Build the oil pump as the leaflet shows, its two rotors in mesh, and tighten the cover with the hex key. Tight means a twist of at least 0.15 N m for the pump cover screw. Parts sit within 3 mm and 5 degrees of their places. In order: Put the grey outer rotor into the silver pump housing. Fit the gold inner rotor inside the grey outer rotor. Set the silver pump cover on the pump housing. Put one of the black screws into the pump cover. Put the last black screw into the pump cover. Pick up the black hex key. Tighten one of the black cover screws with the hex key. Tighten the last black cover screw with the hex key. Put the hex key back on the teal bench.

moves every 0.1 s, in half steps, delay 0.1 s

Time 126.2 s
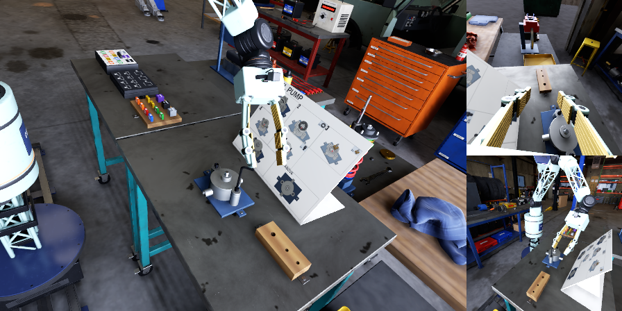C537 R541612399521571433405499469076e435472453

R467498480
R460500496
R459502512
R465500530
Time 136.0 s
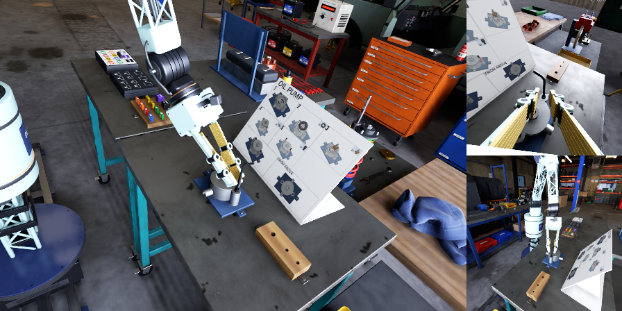C537 R521629400561571464450500414029e423461435

R502502498
hold
R500500500500500498472
hold
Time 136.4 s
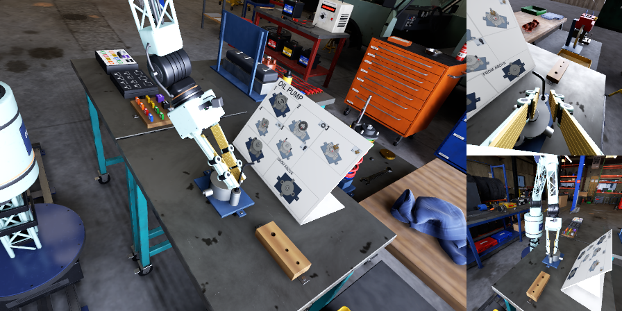C537 R521629399561571464450500414029e423461435

hold
hold
hold
hold
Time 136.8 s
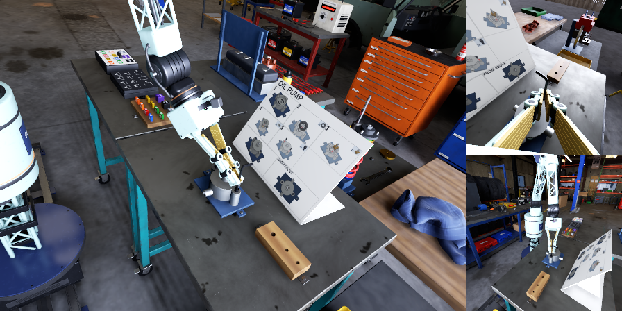C537 R521629399561570464450500414005e424461435

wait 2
R500492500
R500484500
R500470500
R500460500500498502500
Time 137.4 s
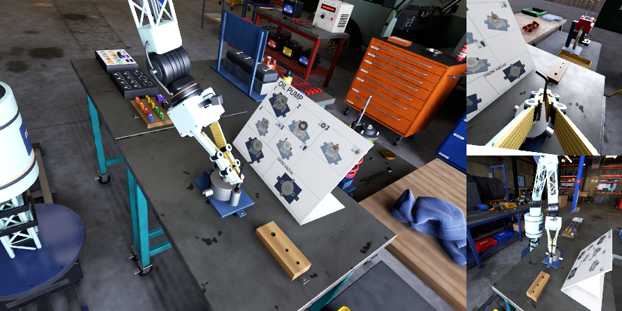C537 R521626399561570464450500414005e421459436

R496448506498494502500
R491442512498488500500
R481464521496478500500
R475492527494468500500
